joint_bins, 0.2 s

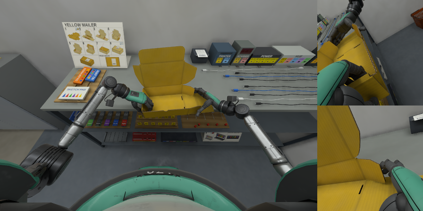R joints -5 37 -2 102 89 -41 3, 471 -194 893, 9 83 -55, 99 -4 10, 96, tips 16 -36 106, 21 130 107, 4 130 109, -13 131 104, -31 125 83. L joints 25 26 -25 95 75 -86 -56, 421 80 875, -12 -16 -98, -6 99 -15, 21, tips 15 -39 122, 21 -74 125, 4 -75 124, -12 -75 121, -27 -79 109. Torso joints 313. Base. Head 0 50. Camera 102 0 1360, 59 0 -80, 0 -100 0

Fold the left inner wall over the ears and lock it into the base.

128 128 128 128 128 128 128 255 128 128 128 127 127 129 128 128 128 128 128 128 128 128 128 124 126 136 121 142 129 120 14 127 129 129 128 128 128 128 128 128 128 128 128 128 128 128 128 128 128 128 128 128
